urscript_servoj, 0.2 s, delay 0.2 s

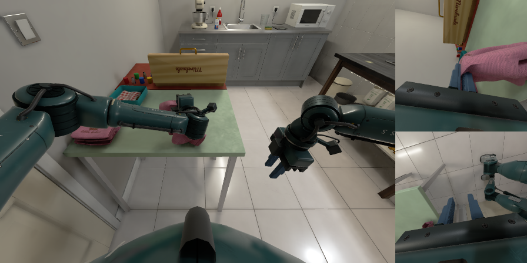R joints 90 64 -97 124 -90 78 -31, 371 -224 952, 0 14 -99, -100 0 0, 30. L joints 89 13 -109 92 15 -93 16, 616 71 1023, 91 32 -26, -27 0 -96, 5. Torso joints 415. Base. Head 0 43. Camera 112 0 1348, 73 0 -68, 0 -100 0
servoj([1.5755, 1.1238, -1.6898, 2.1612, -1.5645, 1.3531, -0.5410]) # right
rq_move(184) # right
servoj([1.5498, 0.2255, -1.9043, 1.6097, 0.2643, -1.6271, 0.2750]) # left
rq_move(243) # left
set_torso([0.415])
set_base([0.000, 0.000, 0.0000])
set_head([-0.0013, 0.7517])

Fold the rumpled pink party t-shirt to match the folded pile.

servoj([1.5492, 0.2252, -1.9044, 1.6101, 0.2633, -1.6280, 0.2764]) # left
rq_move(245) # left
